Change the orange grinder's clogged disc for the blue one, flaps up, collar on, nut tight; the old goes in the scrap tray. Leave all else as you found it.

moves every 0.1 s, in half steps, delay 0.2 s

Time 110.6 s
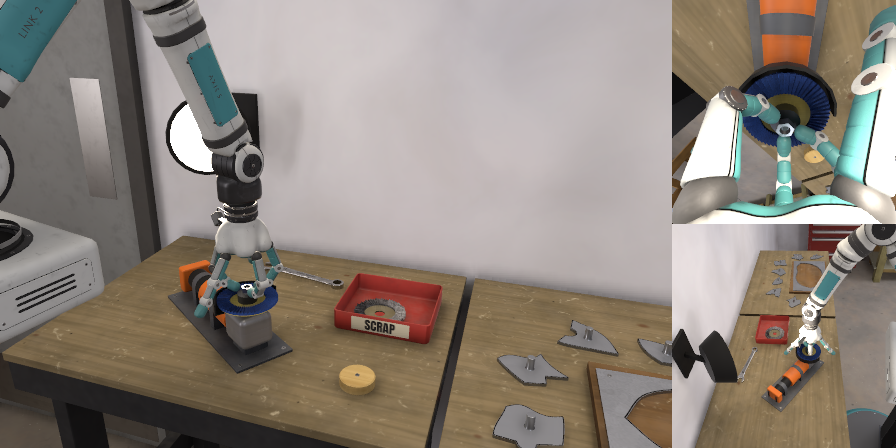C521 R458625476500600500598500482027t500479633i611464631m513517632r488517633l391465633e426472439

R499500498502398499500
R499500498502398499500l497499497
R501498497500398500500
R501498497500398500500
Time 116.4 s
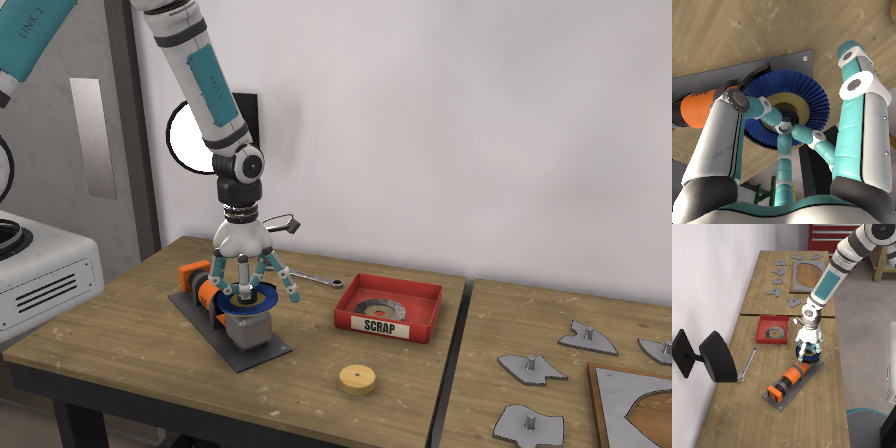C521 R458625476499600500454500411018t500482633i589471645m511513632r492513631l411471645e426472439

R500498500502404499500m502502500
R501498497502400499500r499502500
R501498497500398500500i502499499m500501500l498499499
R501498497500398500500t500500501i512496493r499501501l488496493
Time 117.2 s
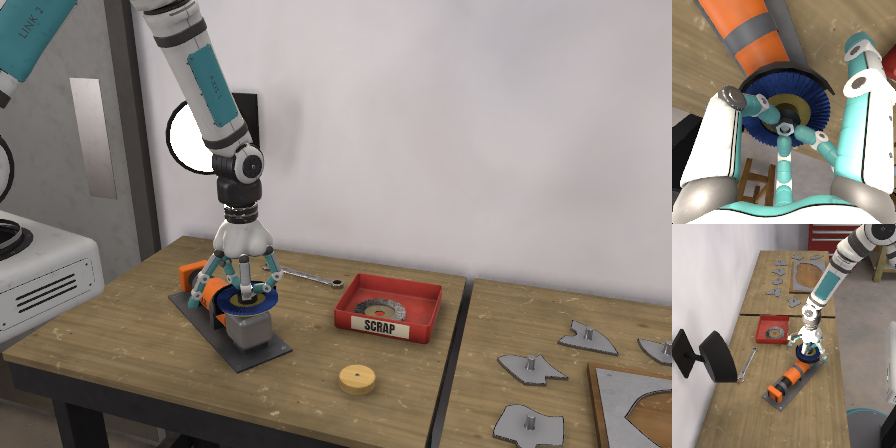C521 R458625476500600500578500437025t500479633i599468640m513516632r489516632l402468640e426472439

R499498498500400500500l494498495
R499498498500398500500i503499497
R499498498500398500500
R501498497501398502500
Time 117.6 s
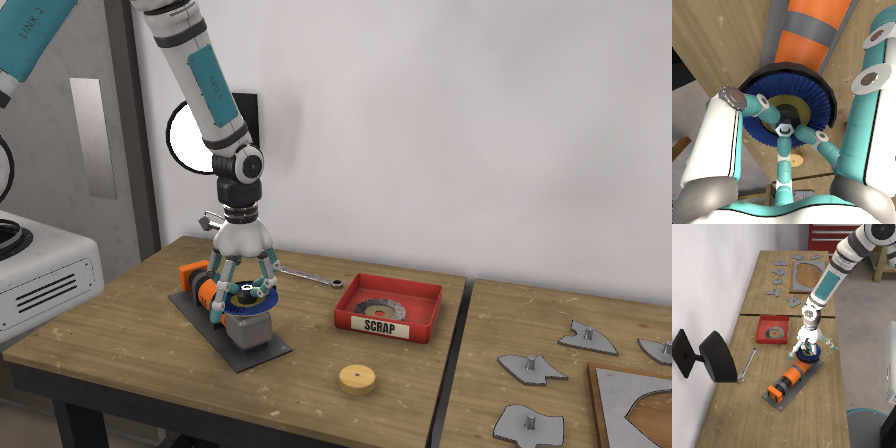C521 R458625476500600500599500510027t500479633i612464630m513517633r488517632l390464631e426472439

R501498497500398500500i503499497
R501500497500400500500
R499500498500400500500
R499498498500398500500
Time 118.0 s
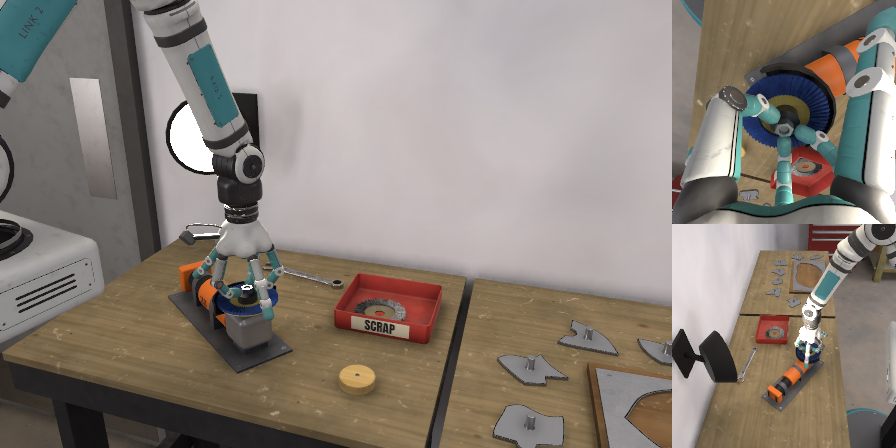C521 R458625475500600500563500578027t500479633i610464632m513517633r488517632l388463629e426472439

R499498498500398500500
R501498497500398500500
R501498497500398500500
R501498497500398500500
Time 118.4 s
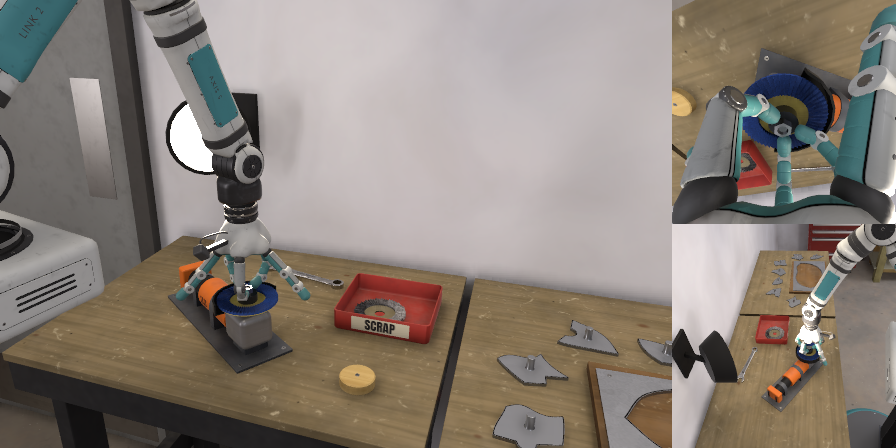C521 R458625476500600500490500599027t500479633i612464630m513517633r488517632l388463629e426473439

R499498498500400500500
R499498498500400500500
R501500497502400499500t500502500i501500499m499499500r501499500
R501500497502410499500t500505500m497496500r503496500
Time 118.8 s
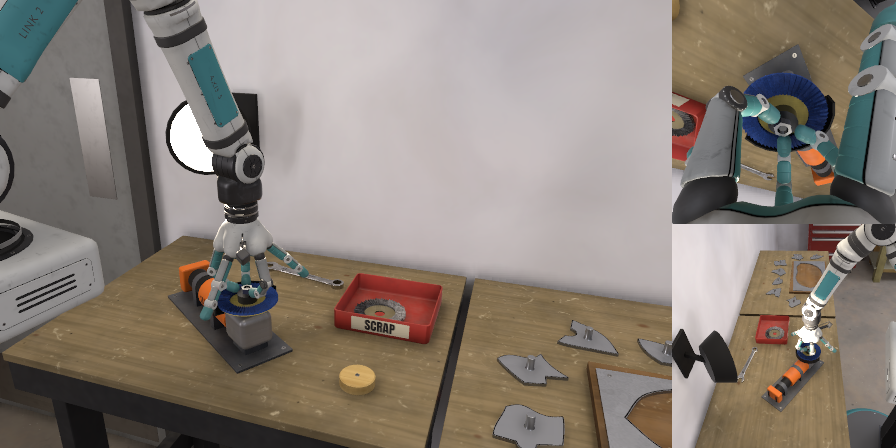C521 R458625476500600500423500564027t500479633i612464630m513517633r488517632l388463629e426473439

R501498497500428500500t500505500
R499498498500458500500t500500499i502499498m499500500r500499500
Rt500503497i501499499m499499498r501499498l502501501
R499498498500498500500t500506495i497501502m497497496r502497496l506502505
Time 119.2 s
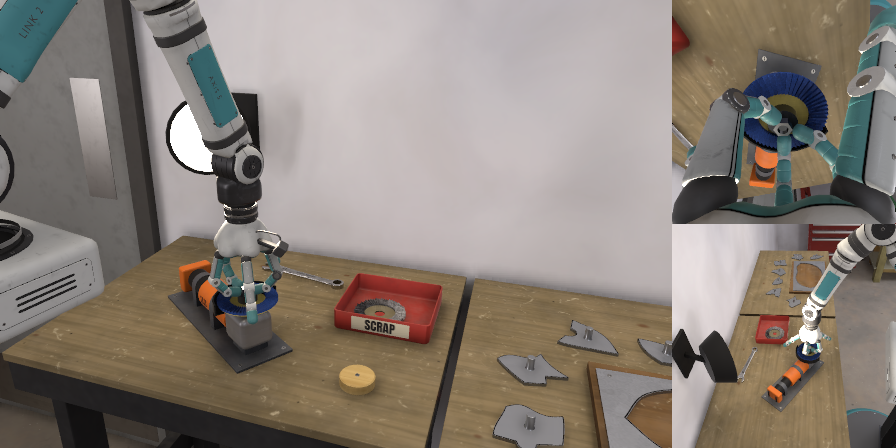C521 R458625476500600500400500501020t500482633i611464631m511514633r490515633l388463629e426472439

R499498498500504500500t500509493i494502505m495494494r504494494l506502505
R498498497500530500500t500512491i494502505m494492493r505492494l506502505
R498498497500560500500i494502505r505494495l506502505
R498498497500584500500t500512491i494502505m494491494r505493495l506502504
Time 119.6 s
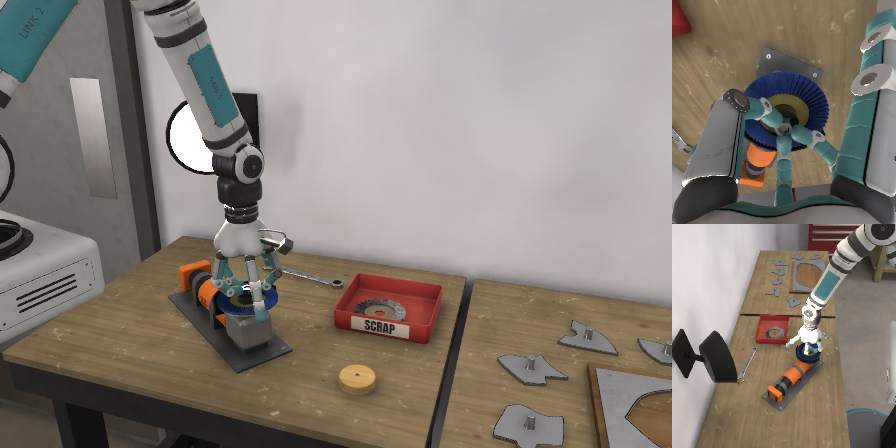C521 R458625476500600500400500495017t500483632i609465633m510513631r491513630l391465632e426473439

R498498497500598500500i494502504l506502504
R498498497501604502500l506502504
R498498497501604502500t500511491i497501502l507502504
R498500497500604500500t500511492i495501503m495492494r505494496l507502504
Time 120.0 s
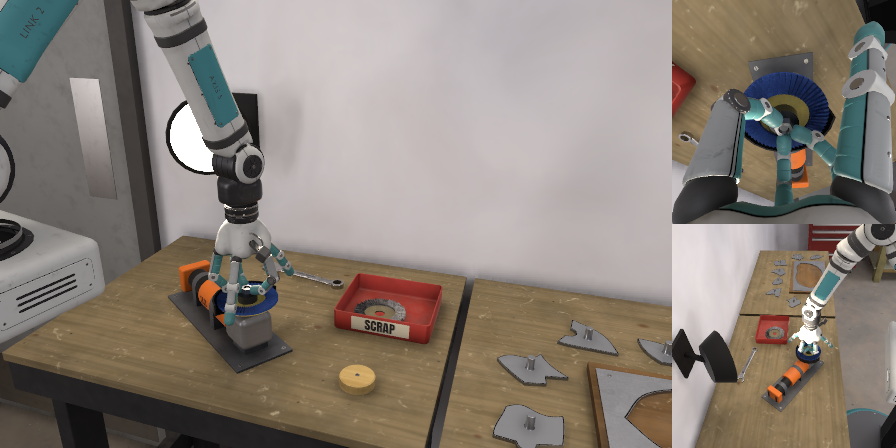C521 R458625476500600500414500552016t500484632i601467639m509513631r491512630l399467638e426472439

R498500497500604500500t500510493i495502503m496493494r504495496l507502504
R498498497500604500500i497501502m496493495l505502503
R498500497498604501500t500509493i498501501
R498500497498604501500t500508494r503495497l502501501
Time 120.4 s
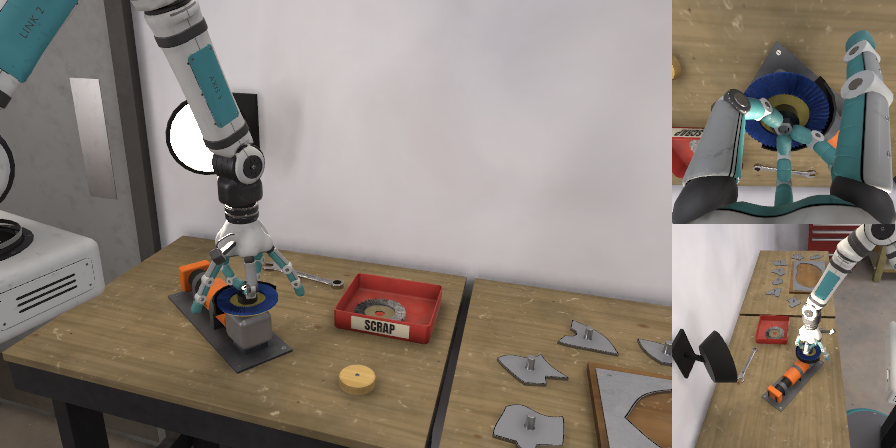C521 R458625476500600501476499597016t500484632i596469642m509513631r491512631l407470643e426472439

R498500497500604500500m497494495
R496500498500604500500i498500501r503496497
R496500498500604500500t500507494
R498500497500604500500m497494496
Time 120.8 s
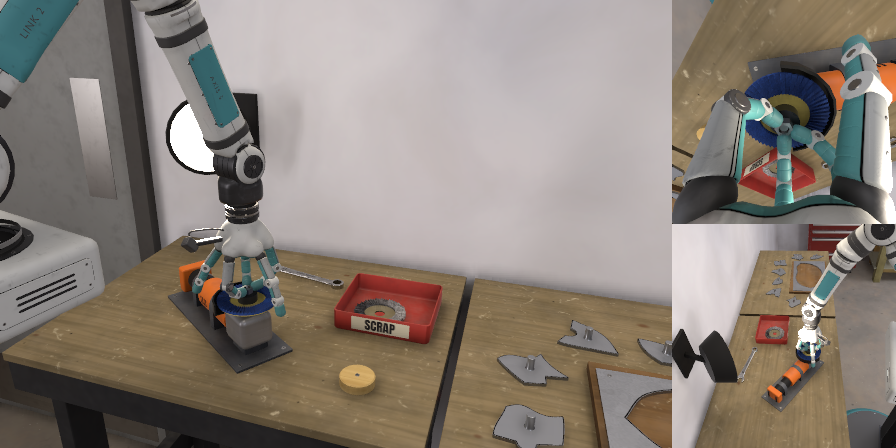C521 R458625476500600500553500585016t500484632i593470643m509513631r491513631l410471645e426473439

R498498497500602500500t500507495i499501500
R496498498500602500500r502495497
R497498499500604500500i499501500m496493495
R499500498500604500500i498501501
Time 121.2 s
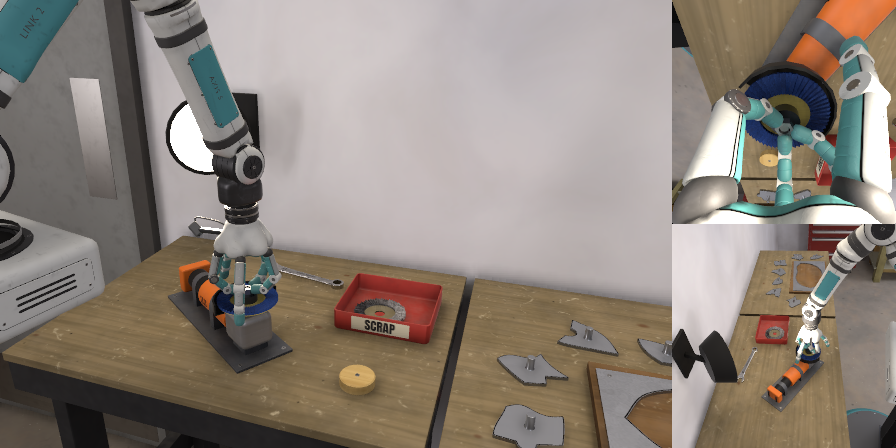C521 R458625476500600500597500522016t500484632i592470644m510513631r492513631l411471645e426473439

R499500498500602500500
R499498498500602500500
R499498498500602500500
R498500497500602500500
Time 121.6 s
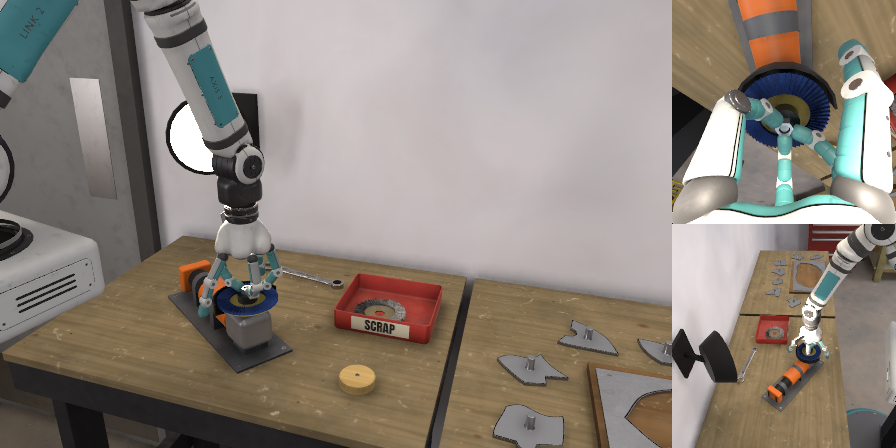C521 R458625476500600500584500446016t500484632i590471645m510513631r492513631l411471645e426473440

R498500497500602500500
R498500497500602500500
R499500498500600500500
R498500497500590500500m495495496r501496498
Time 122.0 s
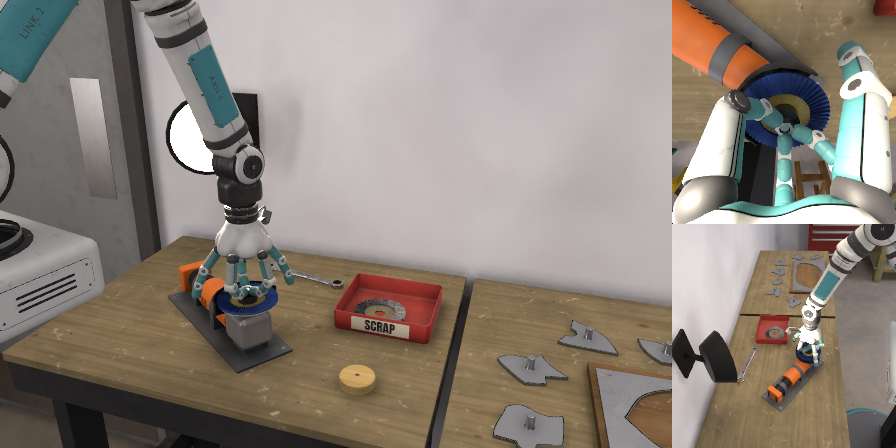C521 R458625476500600500522500402016t500484632i589471645m510513631r492513631l411471645e426473440

R498498497500574500500
R498498497500542500500
hold
hold
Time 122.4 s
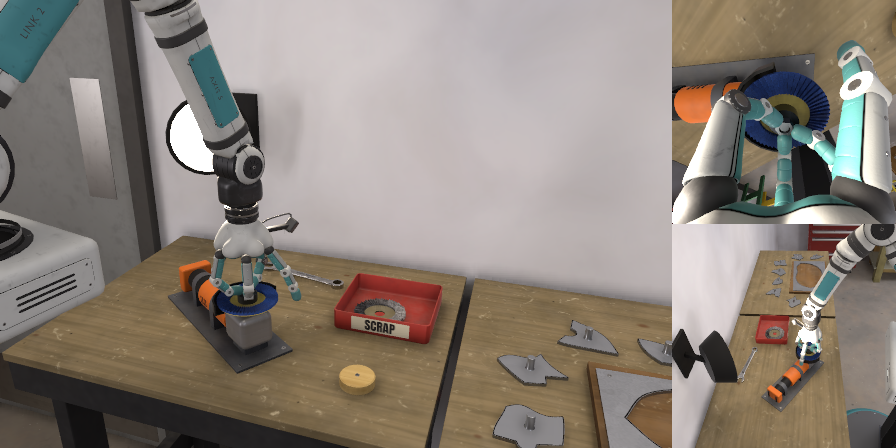C521 R458625476500600500455500410016t500484632i589471645m510513631r492513631l411471645e426473440

Rt500505496m497496497r501497498
Rt500502499m499499499r501499500
R498500497500496500500t500499500m500501500r500501500
R499500498500488500500r499501500
R501498497500464500500t500499500m501501500
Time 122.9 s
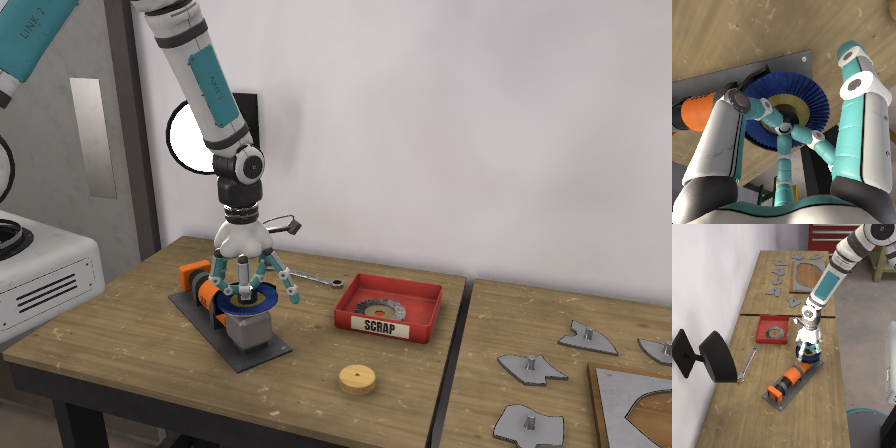C521 R458625476500600500450500413016t500484632i589471645m510513631r491513631l411471645e426473440

R501498497500440500500m501501500r499501500
R501498497502418499500t500497500m502502500r498503500
R499498498502404499500t500497499m502502500
R499498498500400500500i502499499l498499499
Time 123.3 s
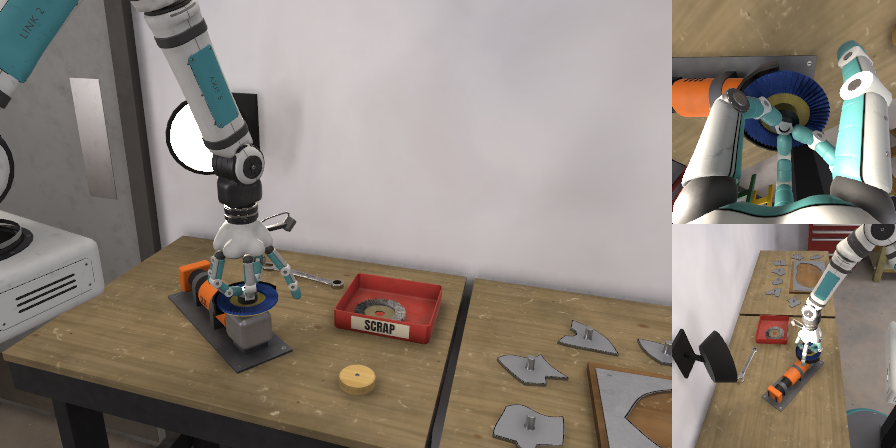C521 R458625476500600500475500403020t500482633i589471645m511515632r491514631l411471645e426473440

R502500499500398500500t500499500i512496493r499501501l488496493
R502500499500398500500i515495491l487496492
R501498497500398500500i515495490m500501501r499501502l487496492
R501498497500398500500i512496491r499501501l489496492
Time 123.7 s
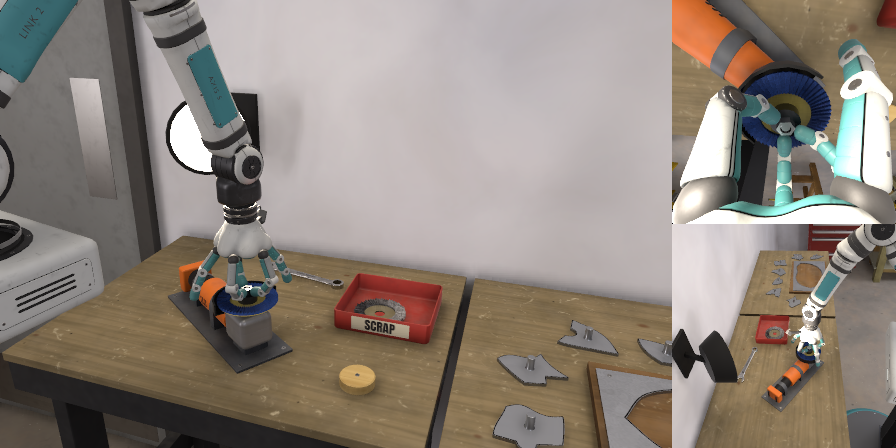C521 R458625476500600500548500412025t500479632i592470644m513517632r489516631l407470643e426473440

R501498497500400500500i509497493l491497493
R499498498500400500500i506498495l493498494
R499498498500398500500i503499497
R499498498500398500500l497499497
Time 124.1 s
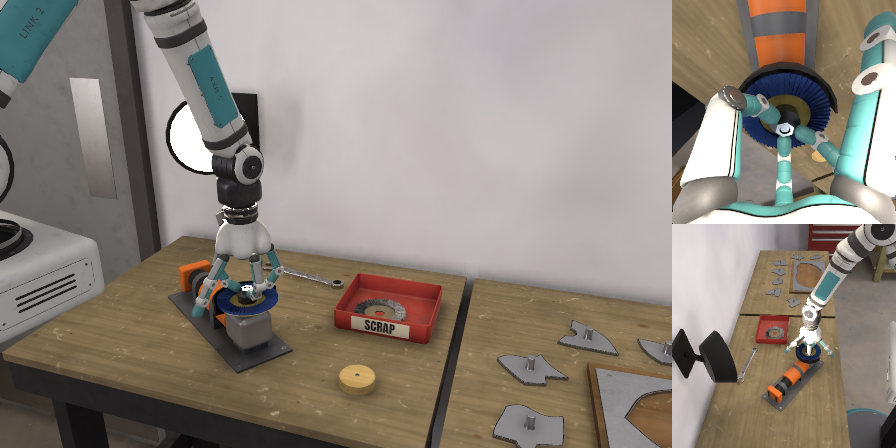C521 R458625476500600500596500472027t500479632i610465632m513517633r488517632l392465633e426473440

R501500497500398500500i502499498
R501500497500398500500i502499498
R501498497500400500500i504499496
R499498498500400500500i501500498
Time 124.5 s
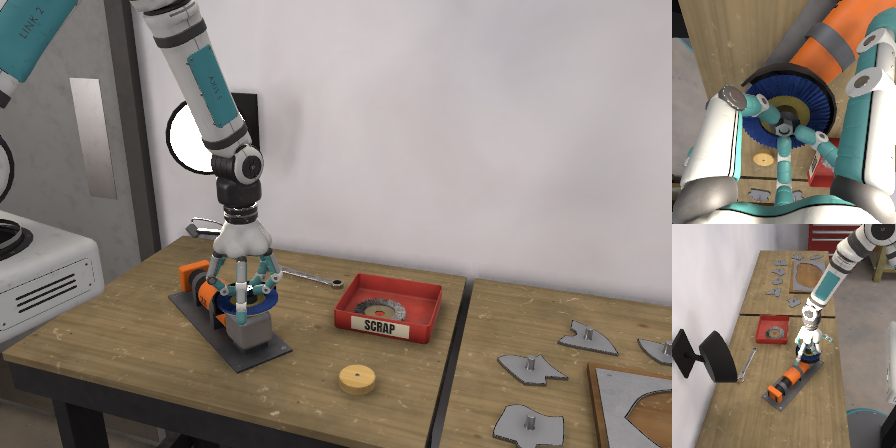C521 R458625476500600500588500548027t500479632i610464632m512517633r488517632l388464629e426473440

R499498498500398500500i501500499
R499498498500398500500
R501498497500398500500
R501498497500398500500
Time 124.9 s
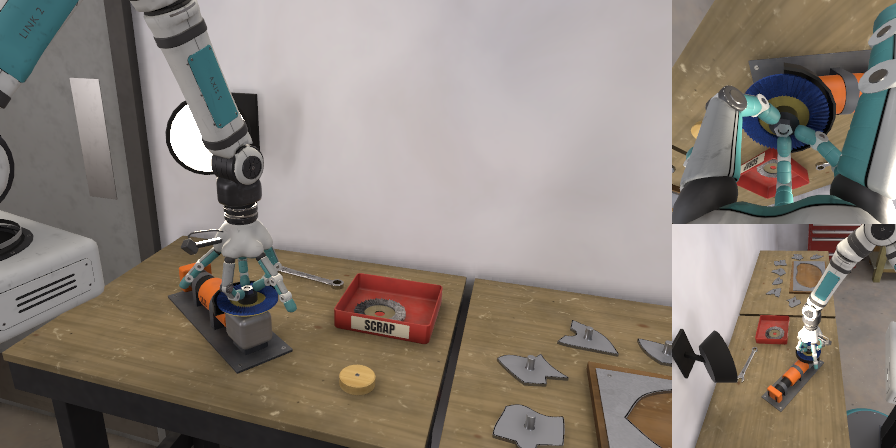C521 R458625476500600500529500596027t500479632i612464629m512517633r488517632l387463629e426473440

R501500497500398500500
R499500498500398500500
R499498498500400500500
R501498497500400500500
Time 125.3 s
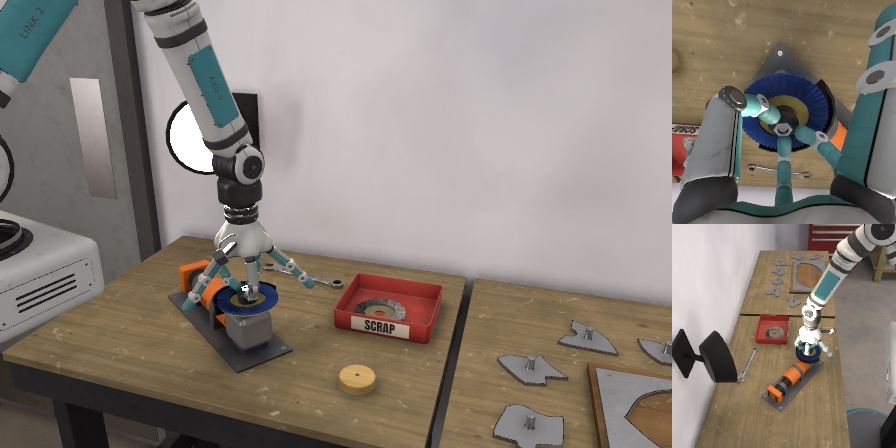C521 R458625476500600500453500588027t500479632i613464629m512517633r488517632l387463629e426473440

R501498497500400500500t500502500m499498500r501499500
R499498498502410499500t500505500m497496500r503496500
R499498498502428499500m497496500
R501498497500458500500t500500499m500500499r500499500
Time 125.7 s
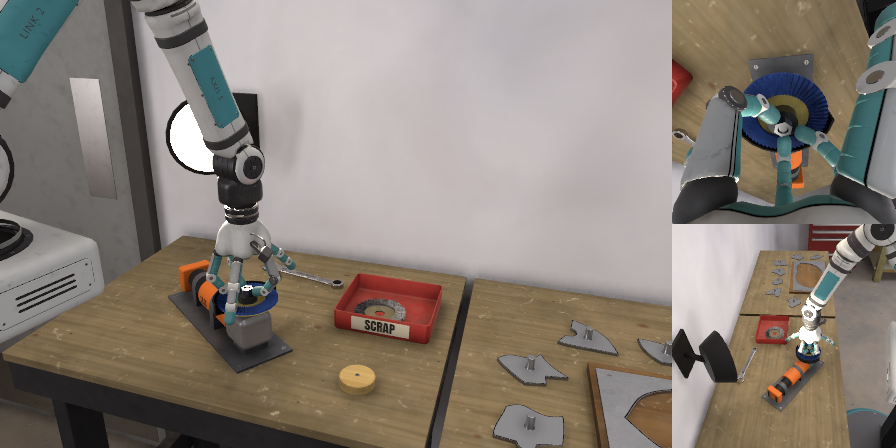C521 R458625476500600500405500530026t500479632i613464629m512517633r488517632l387463629e426473440

Rt500503497i497501502m499498498r501498498l502501502
R498500497500498500500t500506494i494502505m497496495r503496495l504501504
R498500497500504500500t500506496i494502505m497496496r503496496l506502505
R499498498500530500500i494502505m498497498l506502505
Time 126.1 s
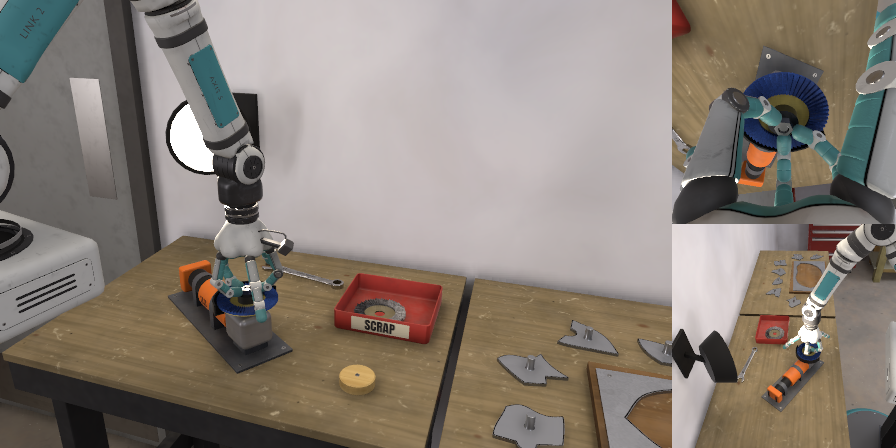C521 R458625476500600500400500495020t500482632i612464630m510514632r490514632l388464629e426473440

R498498497500560500500t500506496i494502505m497496498r502497498l506502505
R498498497500584500500t500508494i494502504m496495496r503495496l506502505
R498498497500598500500t500509493i494502504m496493494r504494495l506502504
R498498497500602500500t500511492i493502504m495492494l506502504
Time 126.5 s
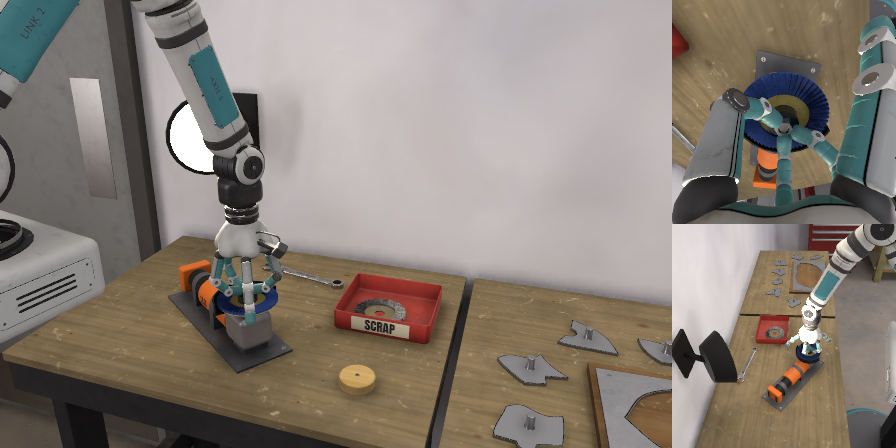C521 R458625476500600500402500518017t500483631i605466636m509513631r491513630l394466635e426473440

R498498497500602500500t500511491i493502504m495492493r505493494l506502504
R498498497500604500500i494502504l507502504
R498498497500604500500t500512491i495501503m494490493r506492494l507502504
R498498497500602500500i495501503m494491493l506502503
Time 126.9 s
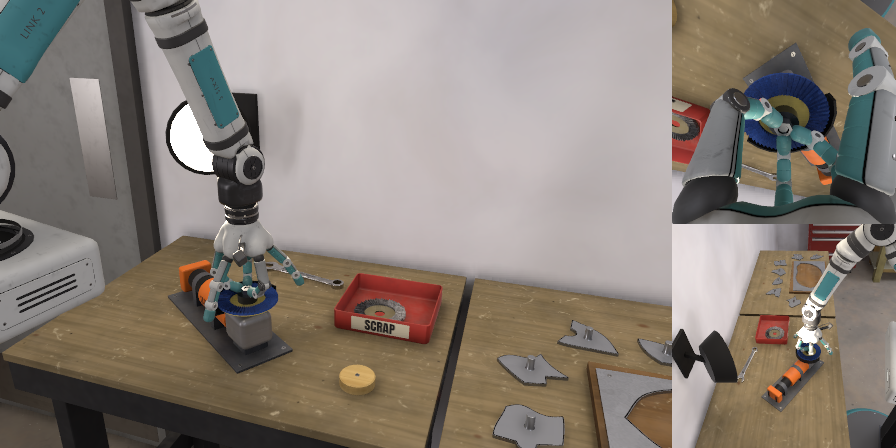C521 R458626476500600500441500581016t500484631i597469641m509513631r491513630l401468640e426473440

R498498497500602500500i495501502l505502503
R498498497500604500500
R498498497500604500500t500510492i498501501m495491493r505492494
R498498497500602500500t500510493m495491494r504493495
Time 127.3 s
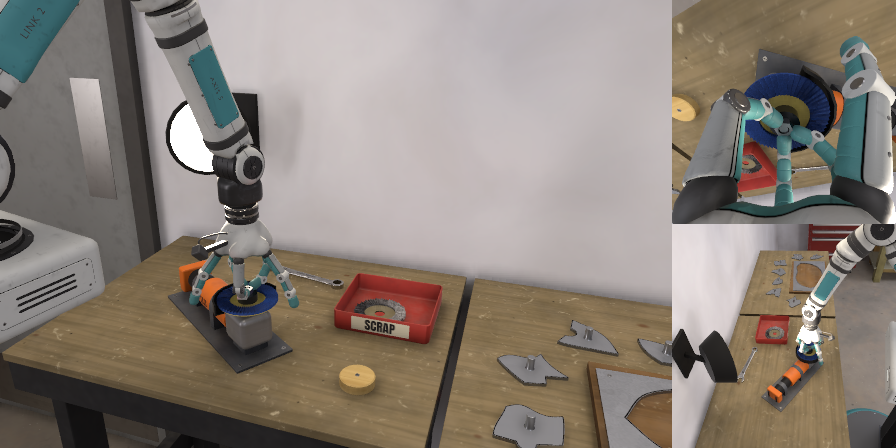C521 R458625476500600500516500599016t500484631i591470644m509513631r491513631l409470644e426473440

R498498497500602500500t500509493m495492494
R498498497501604502500
R498498497501604502500m496492494
R498498497500602500500t500508494r503494496
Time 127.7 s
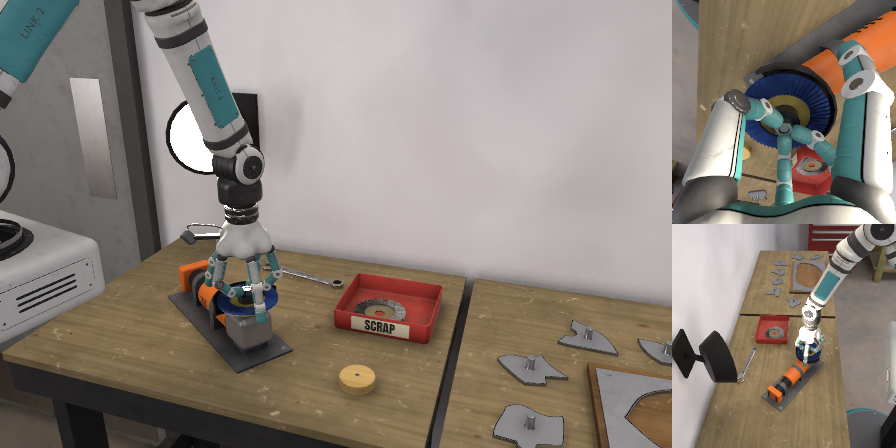C521 R458625476500600500581500558016t500484631i589471645m509513631r491513631l411471645e426473440

R498498497500602500500m496493495
R498498497500602500500
R499498498500604500500r502495497
R499498498500604500500t500507494
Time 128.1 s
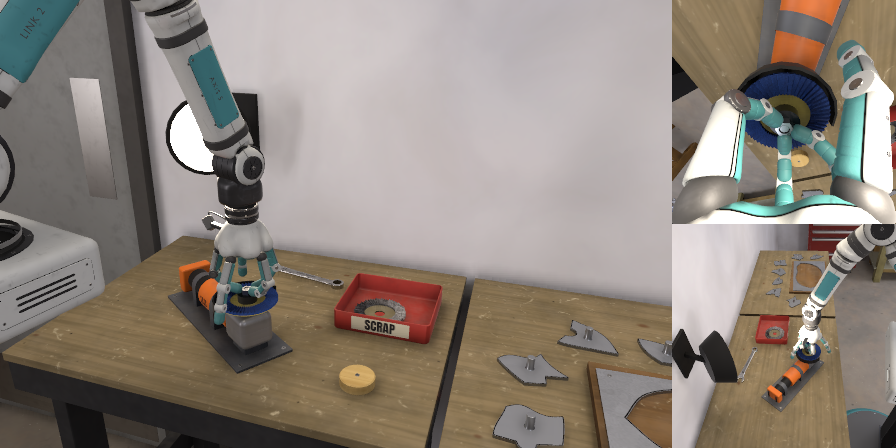C521 R458625476500600500599500483016t500484631i589471645m510513632r491513631l411471645e426473439

R499498498500602500500
R499498498500602500500
R499498498500602500500m494494495
R499500498500602500500
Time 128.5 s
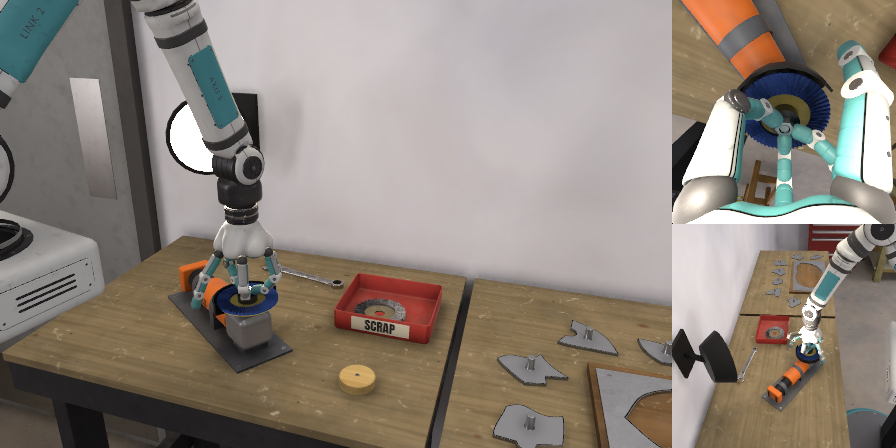C521 R458625476500600500557500418016t500484631i589471645m511513632r492513631l411471645e426473440

R501500497500602500500t500505497m495497497r498496499
R498500497500590500500t500506496m493497496r498493498
R496500498500572500500t500507495m493497495r498491496
R496500498500542500500m492496495r501492496
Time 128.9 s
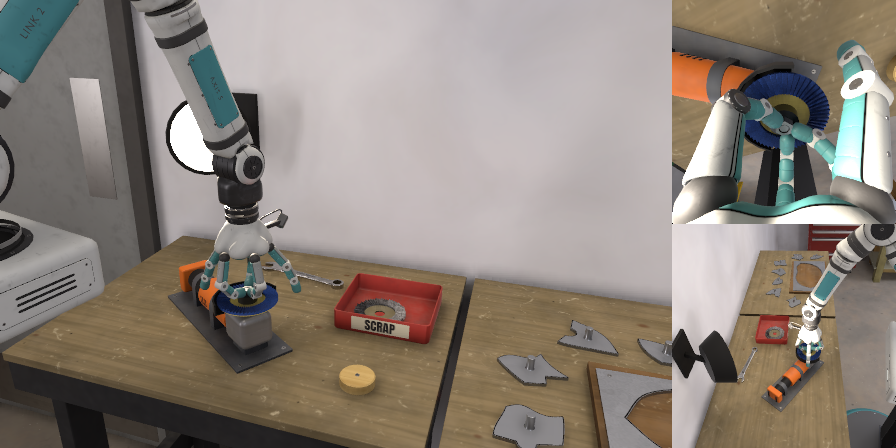C521 R458625476500600500483500401017t500484631i589471645m512511631r494516631l411471645e426473440

R498500497500516500500m491495494
Rr504496497
Rt500508494
Rt500506496m494496496r503497498
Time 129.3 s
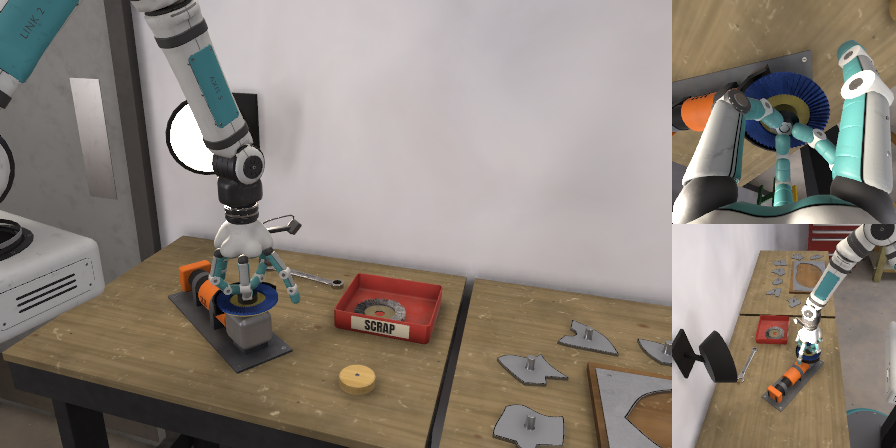C521 R458625476500600500450500413016t500484631i589471645m512512632r490512631l411471645e426473440

Rt500502498m498499498r501499499
Rt500499500m501500500r499500500
Rr499501500
Rt500499500m501501500
Rt500499500r499502500
Rt500497500m502503500r498503500
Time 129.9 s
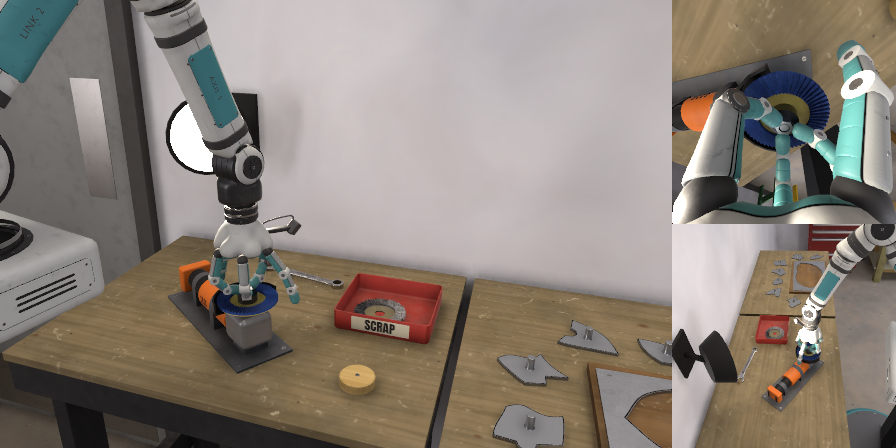C521 R458625476500600500450500413019t500483631i589471645m513513632r489512631l411471645e426473440

Rt500496500m502503500r498503500
hold
Ri511497494m500502501r499503501l489496494
R501496497t500499501i513496492m499502501l487496492
R501484497t500499501i513496492m499502501r499502501l487496492
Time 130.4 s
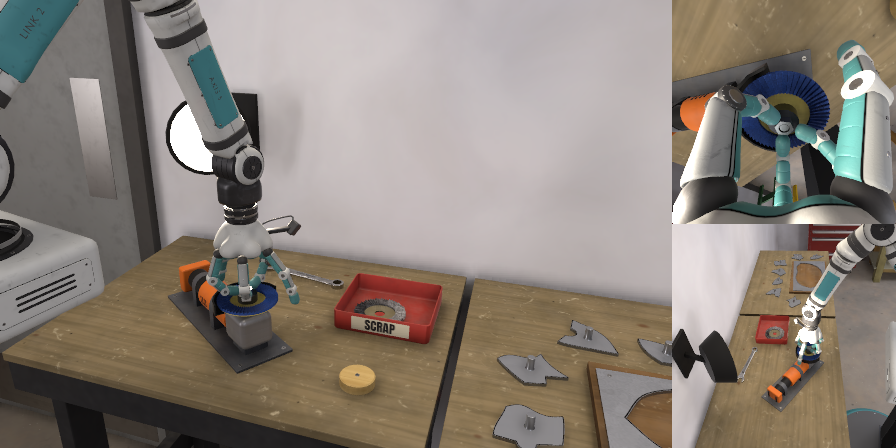C521 R458626476500600500450500413026t500479631i589471645m515516632r487515631l411471645e426473440

R499472498i512496492r499502501l489496492
R499468498i509497494m500501500l489496491
R499470498i508497493m500501500
R502482499l495498495
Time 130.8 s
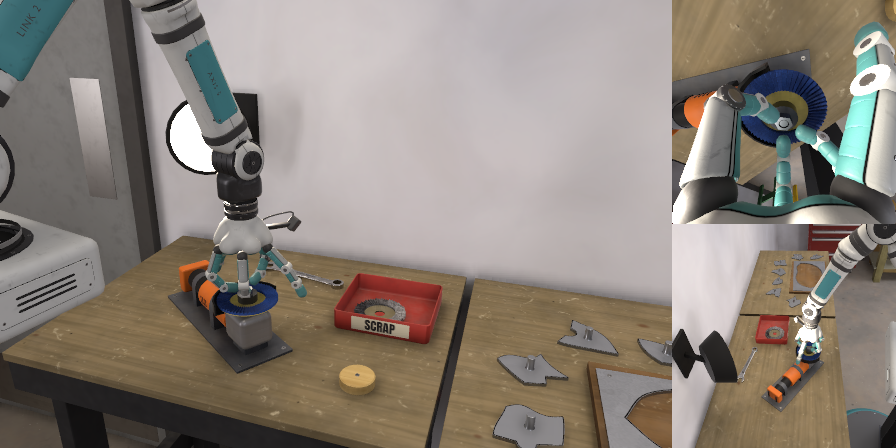C521 R458622476500600500450500413029t500478632i604466636m514518632r486518632l396466637e425471438

Ri503499497
hold
hold
hold
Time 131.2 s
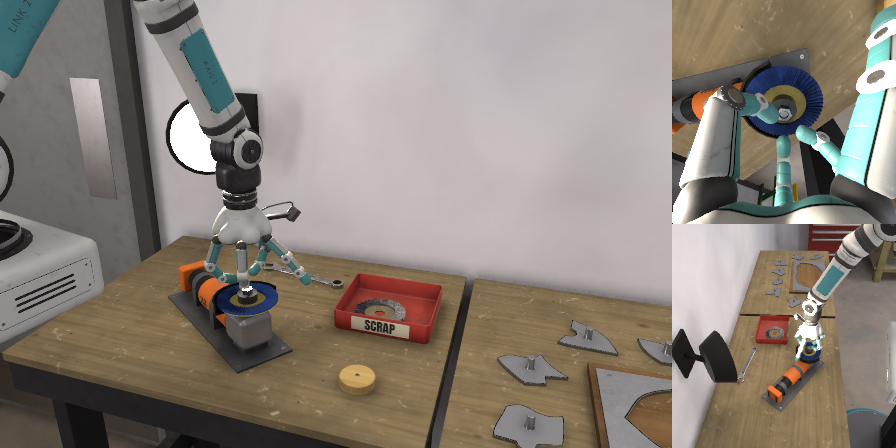C521 R458619476500600500450500413030t500478632i611464630m514518632r486518632l389464630e423469436

R501498509500486500500t500498500m501501500r500501500
R506498524500468500500
R513498542500448500500
R517498556500432500500m500501500
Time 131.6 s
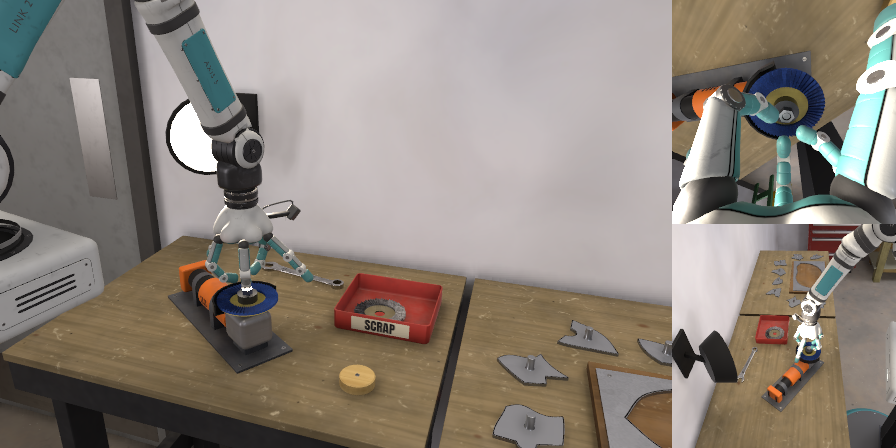C521 R458619477500600500457500410031t500476632i613463629m514519633r486519632l388463629e423469436

R519498566503422501500
R519498569501416502500
R519498569500414500500
R518498572502414499500
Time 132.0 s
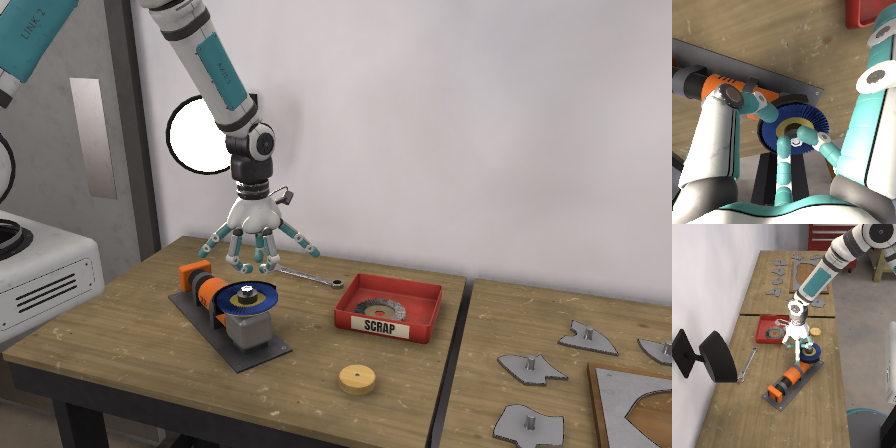C521 R462619491500600500509500400033t500476632i613463629m514520633r486519632l388463629e425473442

R520498571502414499500
R520498571502414499500
R520498571501414502500
R520498571501414502500
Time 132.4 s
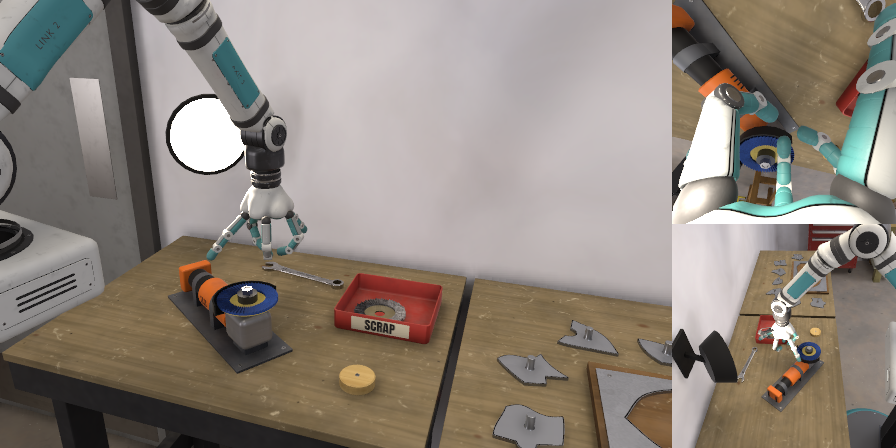C521 R466619507500600500569500428033t500476632i613463629m514520633r486519632l388463629e426480450

R520500571502414499500
R520498571502414499500
R520498571500414500500
R520500571502414499500
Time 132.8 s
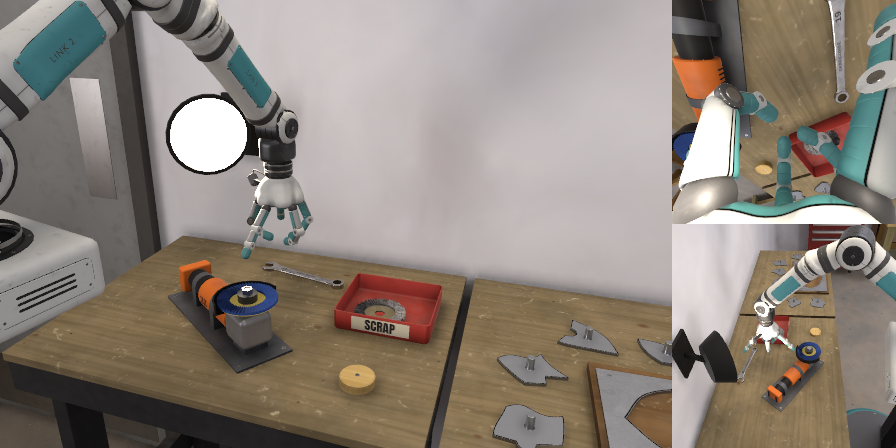C521 R471619524500600500599500486033t500476632i613463629m514520633r486519632l388463629e428489457

R522508570503414501500
R522520570501414502500
R519550566502418499500
R516578561502426499500
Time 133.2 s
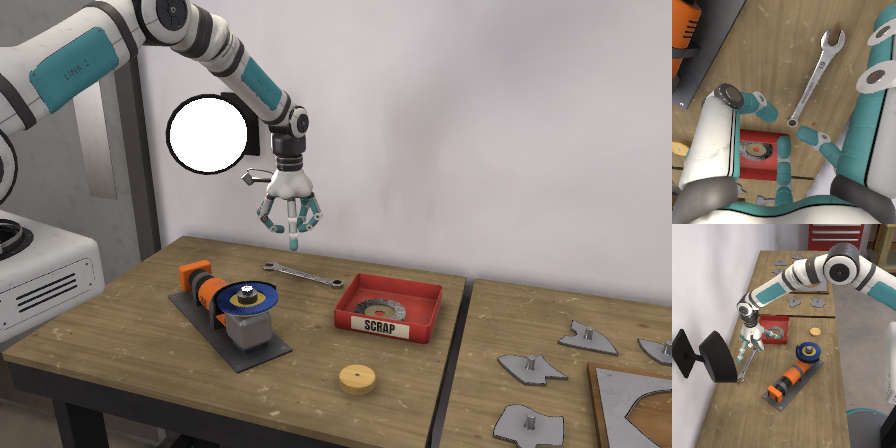C521 R475620540499600500587501550033t500476632i613463629m514520633r486519632l388463629e430501465

R511594543502446499500
R507596522502470499500
R504574507502488499500
R502548499
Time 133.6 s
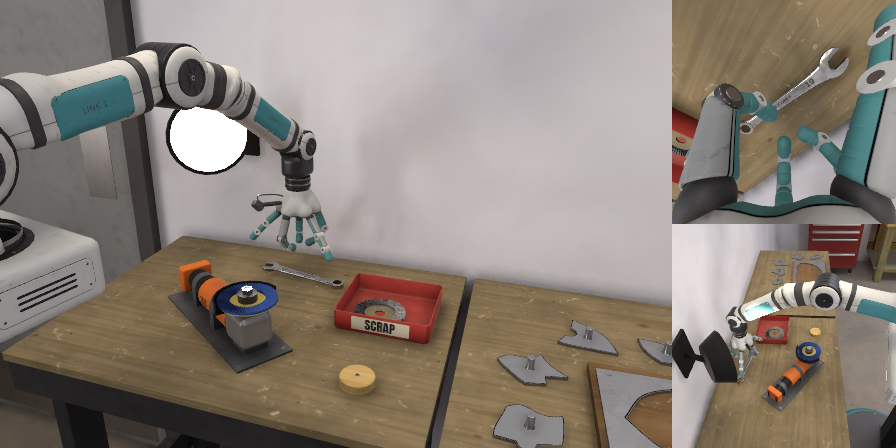C521 R478638552500600499553501585033t500476632i613463629m514520633r486519632l388463629e433526473

R501522497
hold
hold
hold
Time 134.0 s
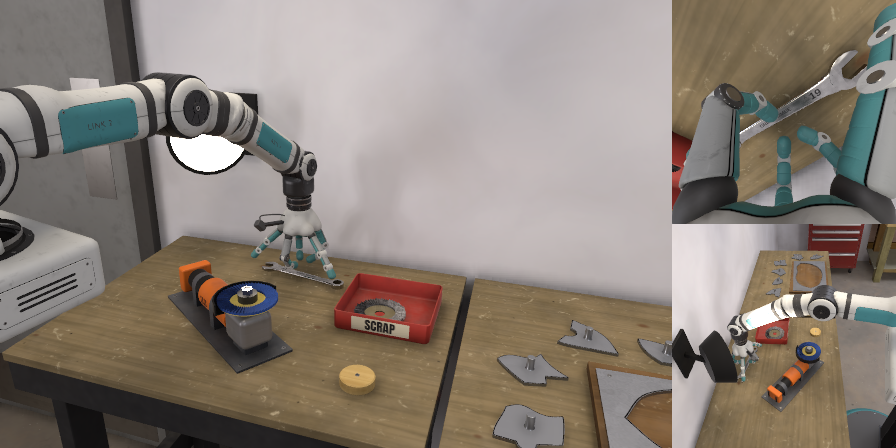C521 R478648553500600500551500586033t500476632i613463629m514520633r486519632l388463629e433538474

hold
hold
hold
R501496494
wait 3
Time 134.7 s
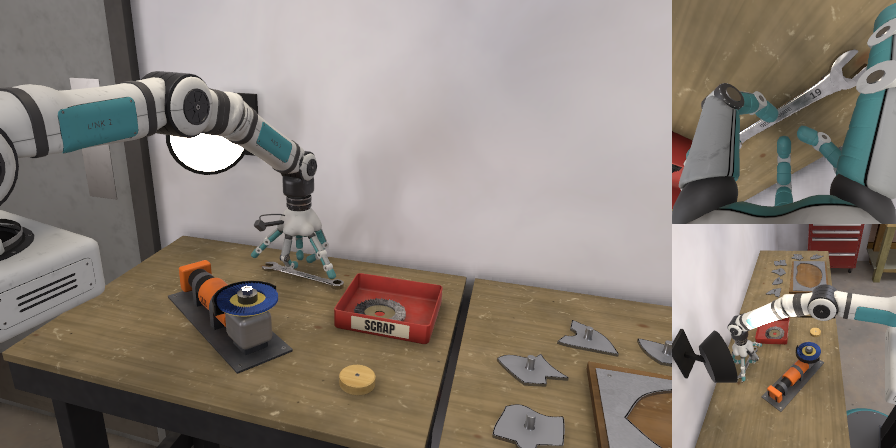C521 R479647553500600500551500586033t500476632i613463629m514520633r486519632l388463629e433537474

R501514497
R502528496
R502530496501498502500
R503522498
R501518497
